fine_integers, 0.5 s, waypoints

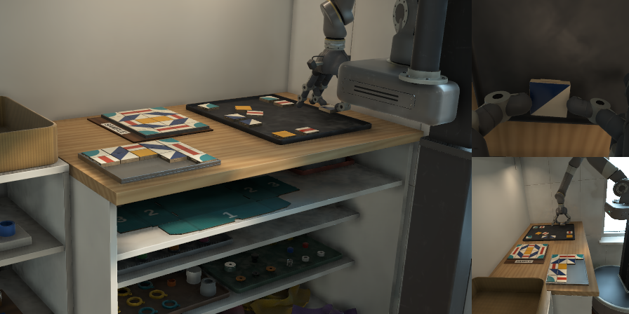R 516 -225 45, -1 -1 -100, 100 -3 -1, 41, tips 0 -35 159, 30 101 174, 0 30 160, -30 106 171. Base. Camera -820 1243 498, 73 -61 -30, -63 -78 4
51585,-22512,4541,-22576,-21822,269,4100,0,-3453,15874,3034,10094,17434,0,2977,16024,-3034,10632,17142,0,0,0

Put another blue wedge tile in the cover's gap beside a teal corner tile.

49792,-13779,7060,-24997,-19218,320,2682,0,-2640,15546,3034,9916,17490,0,1813,15609,-3034,10735,17102,3,1,1
